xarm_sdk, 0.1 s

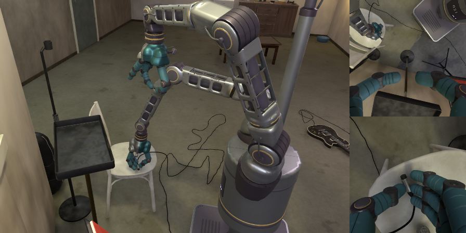R 753 -322 497, 11 0 -99, 99 8 11, 9, tips 0 -19 230, 37 18 234, 0 18 234, -37 19 234. L 557 -42 1235, 1 -1 -100, -76 65 -1, 31, tips 0 32 208, 37 -165 206, 0 -28 210, -37 -165 206. Camera 252 1095 1794, 15 -85 -51, -98 -20 4
right.set_servo_cartesian([752.6, -321.6, 496.6, 173.8, 0.5, 94.8])
right.set_gripper_position(37)
right.move_thumb(0.0, -18.7, 229.8)
right.move_index(36.8, 18.1, 233.9)
right.move_middle(0.0, 18.3, 234.1)
right.move_ring(-36.8, 19.2, 234.2)
left.set_servo_cartesian([557.0, -42.0, 1235.1, -179.5, -0.1, -130.8])
left.set_gripper_position(132)
left.move_thumb(0.0, 31.5, 207.7)
left.move_index(36.8, -164.6, 206.3)
left.move_middle(0.0, -28.1, 210.1)
left.move_ring(-36.8, -164.6, 206.3)

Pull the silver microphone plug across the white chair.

right.set_servo_cartesian([732.2, -322.5, 492.8, 174.9, 0.1, 94.1])
right.set_gripper_position(35)
right.move_thumb(0.0, -18.9, 230.0)
right.move_index(36.9, 17.8, 233.9)
right.move_middle(0.0, 18.9, 234.2)
right.move_ring(-36.9, 17.9, 233.9)
left.set_servo_cartesian([557.1, -42.2, 1234.7, -179.6, -0.1, -130.8])
left.set_gripper_position(134)
left.move_thumb(0.0, 31.2, 207.6)
left.move_index(36.9, -164.0, 206.4)
left.move_middle(0.0, -28.9, 210.3)
left.move_ring(-36.9, -164.0, 206.4)
